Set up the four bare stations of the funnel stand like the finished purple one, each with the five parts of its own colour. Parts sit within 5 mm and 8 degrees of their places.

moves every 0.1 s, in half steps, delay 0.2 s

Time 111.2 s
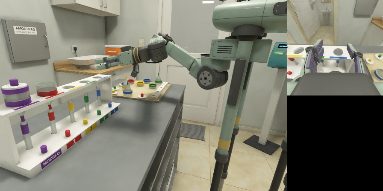C519 R460530440408527529530501595070e531508511

R517514554475518471500
R517514554474518473500
R515512552474518473500e536498522
R513512549476518476500e536494520
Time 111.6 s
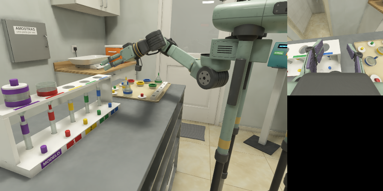C519 R464533452419549533542509590070e538514519

R514510548474518475500e530504519
R514512548472516475500e536500518
R514512548474518477500e538496518
R516510548474518477500e529508517
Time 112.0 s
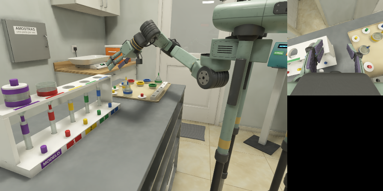C519 R467535463434568531555517582070e545516524

R514510546472518477500e523516516
R512510545472518479500e531502513
R512510545472520479500e535496513
R512508543472520481500e527506513
